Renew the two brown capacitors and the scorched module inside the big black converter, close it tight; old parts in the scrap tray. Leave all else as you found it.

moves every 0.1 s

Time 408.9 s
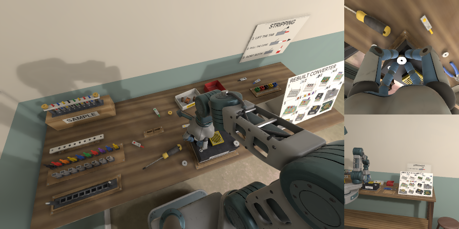C558 R530647310501600500593499537032t500475657i525500657m500525657r475500656e552546252 E570558

R500500500500437501500
R500500500500438501500
R500500500500438500500t500499500m500501500
R500500500500438500500
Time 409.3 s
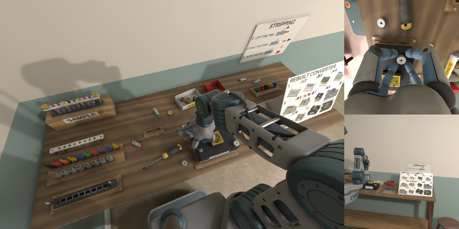C558 R529647310500600500528500596035t500473657i527500657m500527657r474500657e555546253 E570558

R500500499500438500500
R501500500500438500500
R500499500500437500500
R500500500500437500500
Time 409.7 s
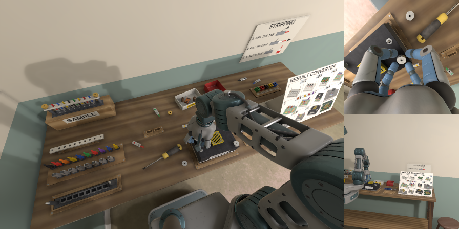C558 R529647310500600500442500582036t500473657i527500657m500527657r474500657e557546253 E570558

R500500500500438500500
R500500499500438500500
R500500499500438500500
R500500500500438500500
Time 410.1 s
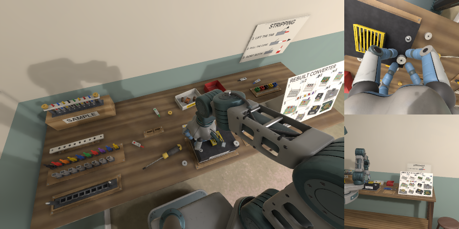C558 R530647310500600500400500506036t500473657i527500657m500527657r474500657e559547254 E570558

R500500500500438500500
R500500500501437500500
R500500500501437500500
R500499500500438500500
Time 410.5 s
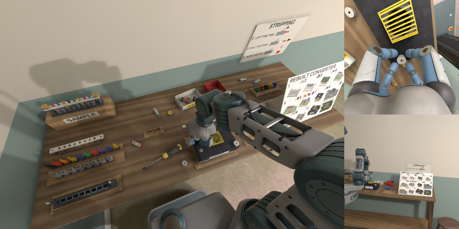C558 R529647310500600500433500426036t500473657i527500657m500527657r474500657e559548254 E570558

R500499500500438500500
R500500500500438500500
R500500499500451500500
R500500500500475500500
